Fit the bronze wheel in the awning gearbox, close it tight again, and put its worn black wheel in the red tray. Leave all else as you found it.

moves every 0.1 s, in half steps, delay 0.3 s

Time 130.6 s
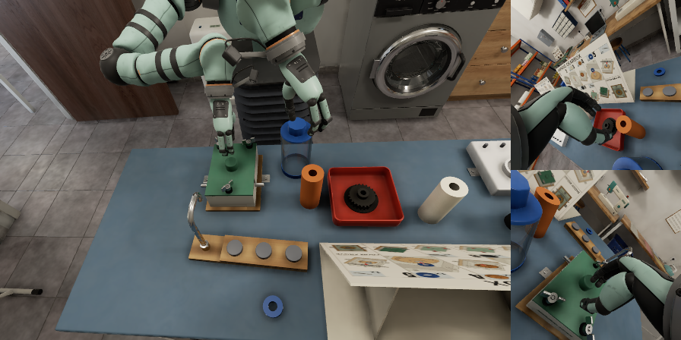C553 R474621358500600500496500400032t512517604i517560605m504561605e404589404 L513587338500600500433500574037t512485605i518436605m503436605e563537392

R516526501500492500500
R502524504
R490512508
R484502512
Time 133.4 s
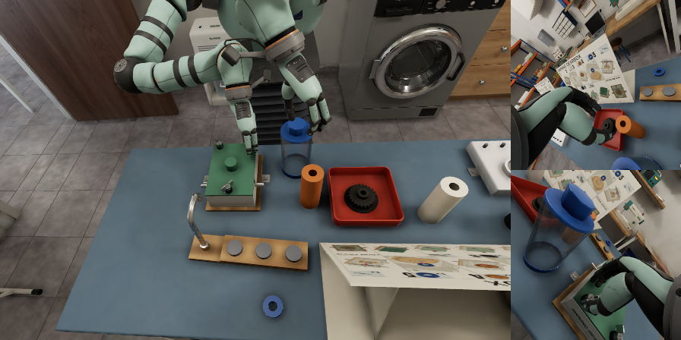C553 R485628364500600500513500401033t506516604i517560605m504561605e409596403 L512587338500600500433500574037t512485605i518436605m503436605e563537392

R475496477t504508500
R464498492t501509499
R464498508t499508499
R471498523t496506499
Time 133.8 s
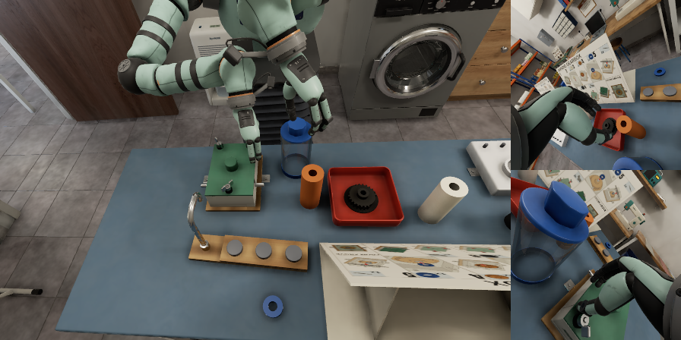C553 R486628357500600501512501401037t515511605i517560605m504561605e412595401 L513587338500600500433500574037t512485605i518436605m503436605e563537392

R486498533t495503500
R502498537t494499500
R511498529t495496501
R514500520t496492501
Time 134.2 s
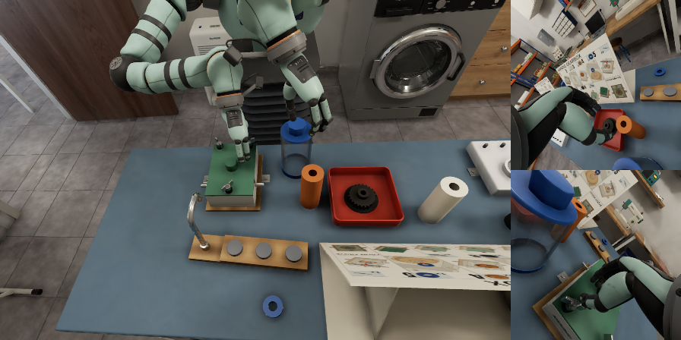C553 R479627359500600500512500401026t517523604i517560605m504561605e406595405 L513587338500600500433500574037t512485605i518436605m503436605e563537392

Rt498490502
Rt501489502
Rt503490501
R504498504t504492501
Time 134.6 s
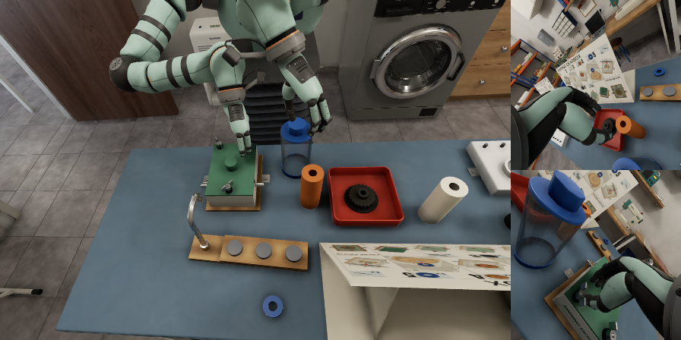C553 R481628363500600500512500401024t509525603i517560605m504561605e406595405 L512587338500600500433500574037t512485605i518436605m503436605e563537392

Rt504494500
Rt504496500
Rt504497500
Rt504498500
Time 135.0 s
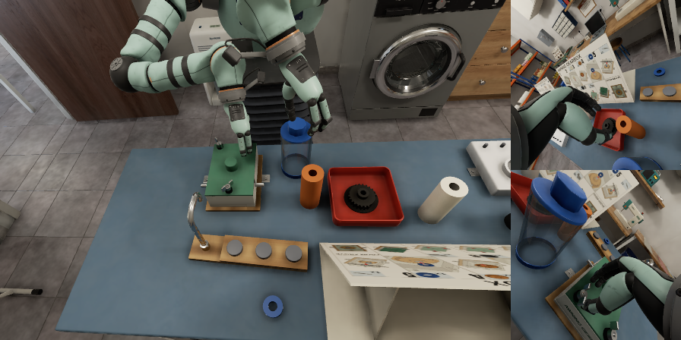C553 R481628363500600500512500401033t510516605i517560605m504561605e406595405 L513587338500600500433500574037t512485605i518436605m503436605e563537392

Rt504499500
Rt504500500
Rt504501500
hold
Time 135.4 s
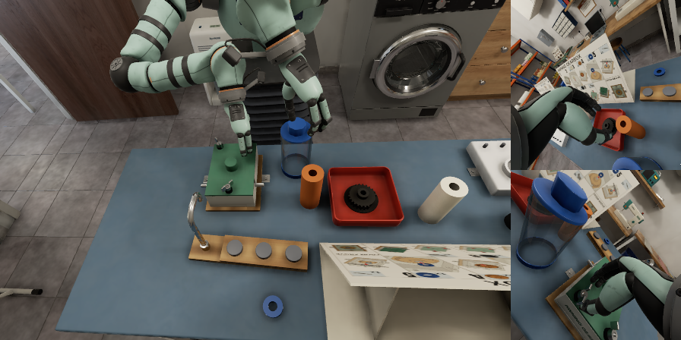C553 R481628364500600500513500401034t512514604i517560605m504561605e406595405 L513587338500600500433500574037t512485605i518436605m503436605e563537392

R503496503t503502501
hold
Rt503503500
R510496504t503503500
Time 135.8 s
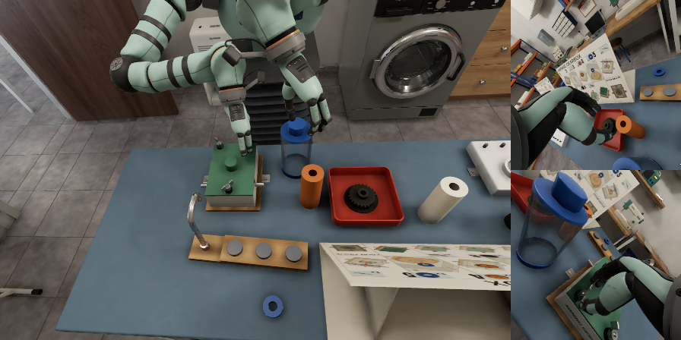C553 R481628364500600500513500401034t513515604i517560605m504561605e406595405 L513587338500600500433500574037t512485605i518436605m503436605e563537392

R520496505
R528498501t503503500
R535498494t503503500
R529496480
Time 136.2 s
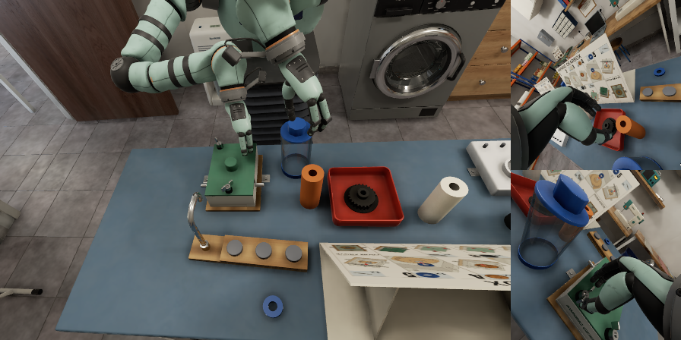C553 R482628364500600500513500401033t513516605i517560605m504561605e407595405 L512587338500600500433500574037t512485605i518436605m503436605e563537392

R512496468t503505499
R493496466
R476496473
R465498491t497502499
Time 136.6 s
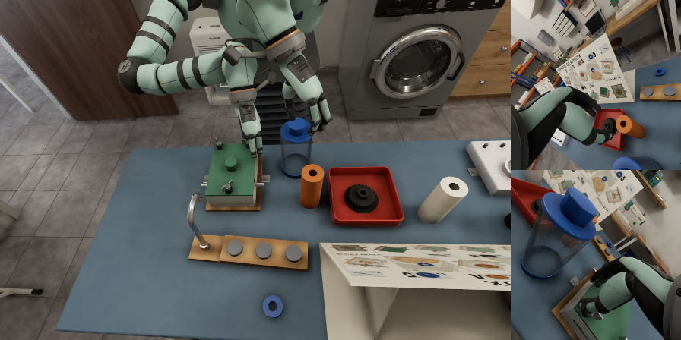C553 R488628360500600501512501401033t516516605i517560605m504561605e413596401 L513587338500600500433500574037t512485605i518436605m503436605e563537392

R464496508t497499500
R471496520t497498500
R484496526
R497498527t499498500
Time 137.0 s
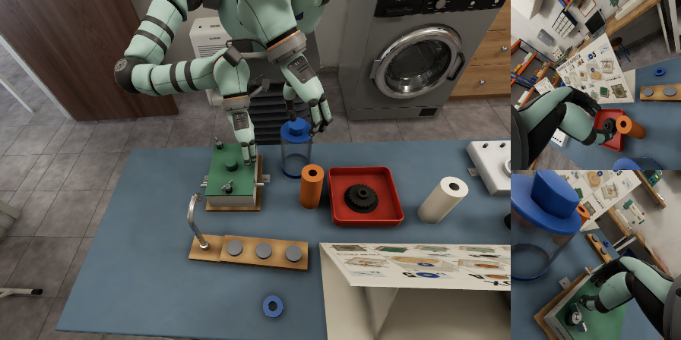C553 R482628356500600500512500401028t515520604i517560605m504561605e410595403 L513587338500600500433500574037t512485605i518436605m503436605e563537392

R506498524
R511498521
R514498515t500496501
R512498511t501495501
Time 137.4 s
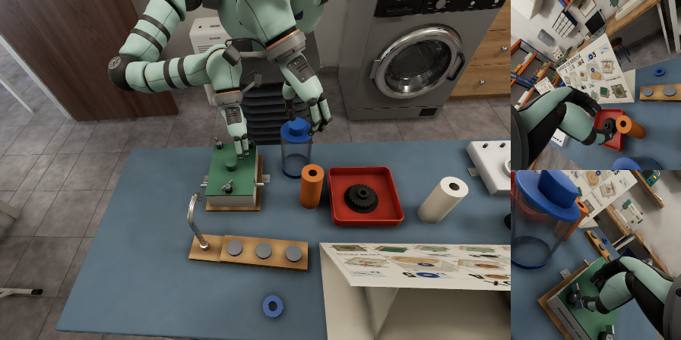C553 R479628361500600500512500401028t513521604i517560605m504561605e405595405 L513587338500600500433500574037t512485605i518436605m503436605e563537392

Rt502494501
Rt503495501
Rt504496501
R503496503
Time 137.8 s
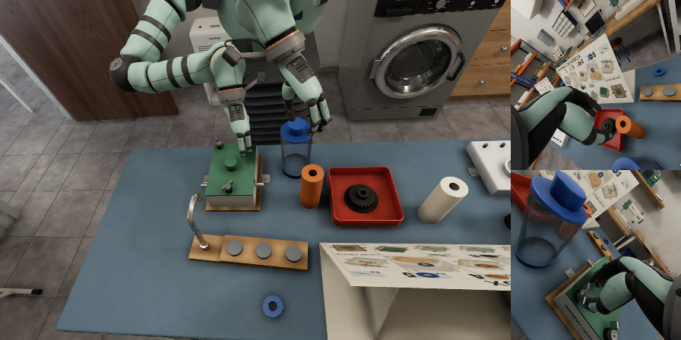C553 R481628363500600500512500401029t510519604i517560605m504561605e406595405 L512587338500600500433500574037t512485605i518436605m503436605e563537392

Rt504498500
hold
Rt504499500
R510496507
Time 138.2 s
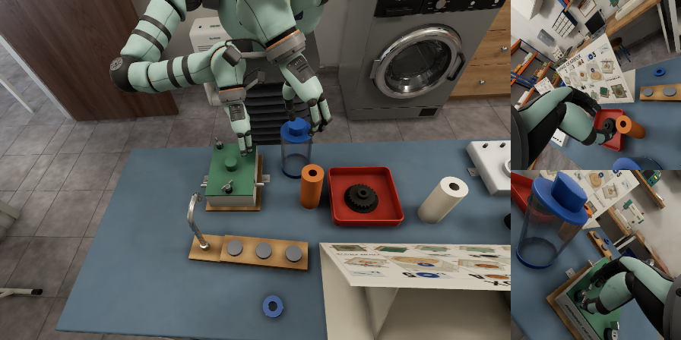C553 R481628364500600500512500401032t511516605i517560605m504561605e406595405 L513587338500600500433500574037t512485605i518436605m503436605e563537392

R517496508
R522496506t504500500
R523496502
R520496496
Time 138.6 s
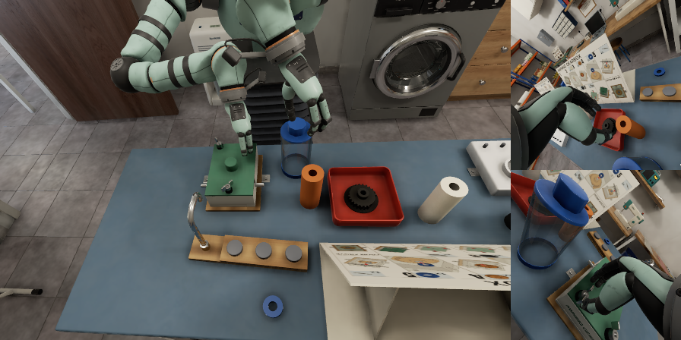C553 R482628364500600500513500401032t512516605i517560605m504561605e407595405 L512587338500600500433500574037t512485605i518436605m503436605e563537392

R516496491t504502500
R510498492t504504500
Rt503505500
hold
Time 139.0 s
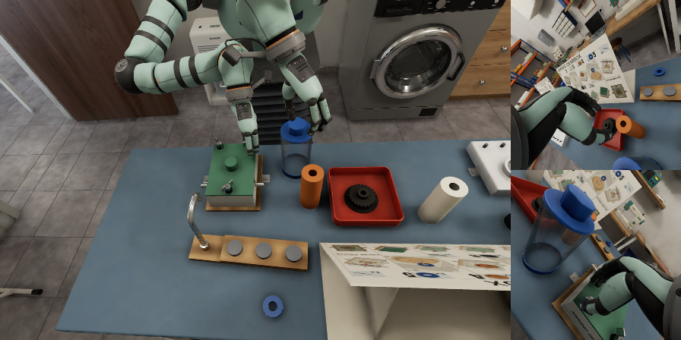C553 R485628364500600500513500401035t513514605i517560605m504561605e410596403 L513587338500600500433500574037t512485605i518436605m503436605e563537392

Rt501506500
Rt500506500
hold
Rt499505499
